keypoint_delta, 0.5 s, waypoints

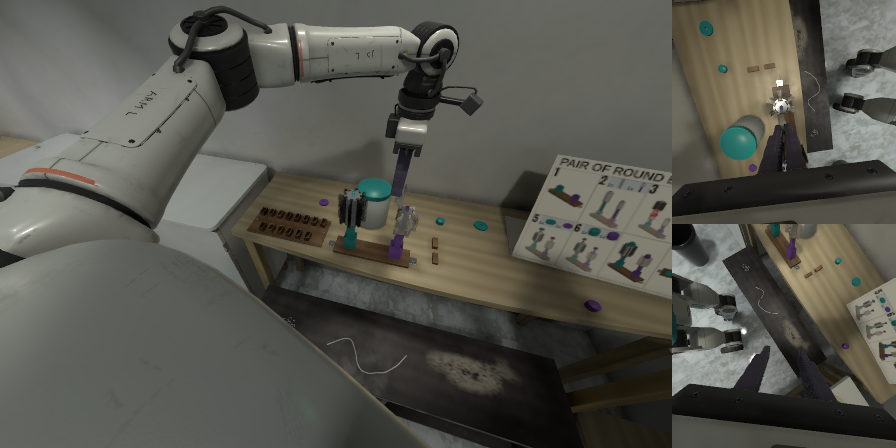R 437 248 52, -16 96 24, 84 0 55, 51. L 141 325 429, 0 100 0, -30 0 -96, 6. Base. Head 38 46. Camera 576, 0 72 70, 100 0 0

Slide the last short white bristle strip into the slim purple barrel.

R500500500 L500511500502499506498499495 B500500500 E499500
